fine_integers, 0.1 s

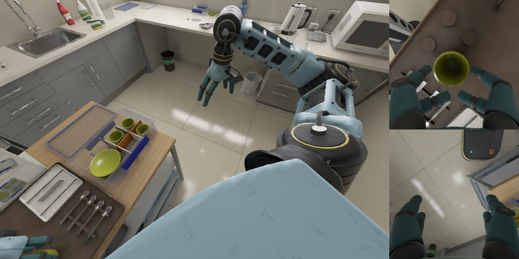R 399 -331 231, 0 0 -100, 0 100 0, 112, tips 19 -66 131, 19 66 131, -19 66 131, -19 -66 131. L 285 403 54, -19 7 -98, 31 95 0, 71, tips 18 39 131, 19 -49 131, -19 -13 105, -19 14 106. Base. Camera 111 -39 579, 46 -31 -83, -55 -83 0
39866,-33062,23082,4,-31397,-11,11170,1858,-6586,13115,1857,6570,13121,-1857,6571,13121,-1857,-6573,13120,28482,40252,5444,-4655,-29007,-538,7096,1833,3864,13139,1857,-4852,13143,-1857,-1318,10547,-1857,1354,10648,0,0,0

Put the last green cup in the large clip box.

39865,-33068,23079,5,-31394,-34,11170,1858,-6583,13117,1857,6567,13123,-1857,6567,13123,-1857,-6567,13123,28494,40263,5451,-4656,-29014,-536,5719,1833,3164,13139,1857,-4152,13143,-1857,-1273,10602,-1857,1377,10663,-1,6,-3
